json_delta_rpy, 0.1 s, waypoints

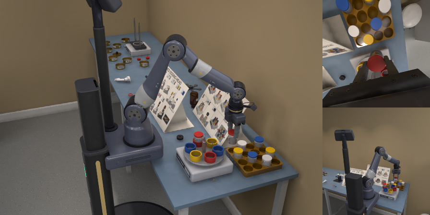R 467 -217 199, 0 1 -100, 0 -100 -1, 46. Base. Camera -284 -1394 1111, 28 83 -49, 94 -33 -2

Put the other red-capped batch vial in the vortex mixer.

{"arm": {"position": {"x": -33.3, "y": -4.5, "z": 1.1}, "rotation": {"roll": -0.3, "pitch": 0.0, "yaw": 0.0}, "grip": 0.32}}
